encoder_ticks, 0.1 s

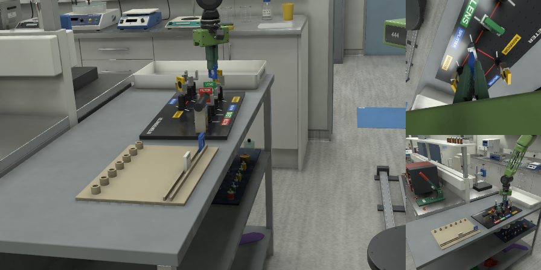R joints 20 47 113 0 19 -124, 751 -255 145, 0 0 -100, 97 24 0, 7. Torso joints 849. Base. Camera 1421 1474 546, -32 -89 -32, -93 36 -6
2278,2586,3335,2048,2269,633,7,849,0,0,2048

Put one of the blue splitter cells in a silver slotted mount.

2278,2594,3337,2049,2259,633,0,849,0,0,2048
